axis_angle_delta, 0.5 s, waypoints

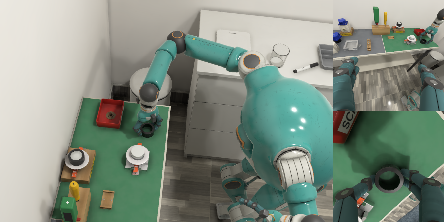R 508 -156 802, 0 1 -100, -89 -45 -1, 50, tips 0 -34 145, 12 34 146, -12 34 146. L 295 384 1034, 71 -40 -58, -46 -89 5, 126, tips 0 75 145, 12 -74 147, -12 -74 147. Base. Camera 673 905 2305, -14 -60 -79, -99 14 6

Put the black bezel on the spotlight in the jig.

right position: 0.0 0.0 1.3; gripper: 3.6; thumb: 0.0 1.1 -0.2; index: 0.0 -0.8 -0.1; middle: 0.0 -1.0 -0.1
left rotation: 0.34 -0.94 -0.03 0.2
base: 0.0 0.0 0.0
